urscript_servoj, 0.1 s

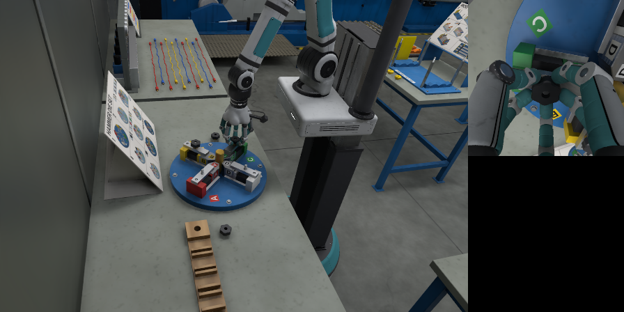R joints -19 11 142 0 26 13, 364 107 106, 0 0 -100, 99 11 0, 31, tips 0 -24 146, 23 -7 146, 14 19 146, -13 19 146, -23 -7 146. Torso joints 748. Base. Camera 593 1102 835, -18 -76 -62, -98 16 8
servoj([-0.3340, 0.1975, 2.4862, 0.0030, 0.4578, 0.2230])
rq_move(205)
set_thumb([0.000, -0.024, 0.146])
set_index([0.023, -0.007, 0.146])
set_middle([0.014, 0.019, 0.146])
set_ring([-0.013, 0.019, 0.146])
set_little([-0.023, -0.007, 0.146])
set_torso([0.748])
set_base([0.000, 0.000, 0.0000])

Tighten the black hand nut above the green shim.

servoj([-0.3360, 0.1960, 2.4878, 0.0032, 0.4586, 0.6784])
rq_move(228)
set_thumb([0.000, -0.012, 0.140])
set_index([0.006, -0.002, 0.138])
set_middle([0.004, 0.005, 0.137])
set_ring([-0.004, 0.004, 0.137])
set_little([-0.006, -0.003, 0.137])
set_base([0.000, 0.000, 0.0002])
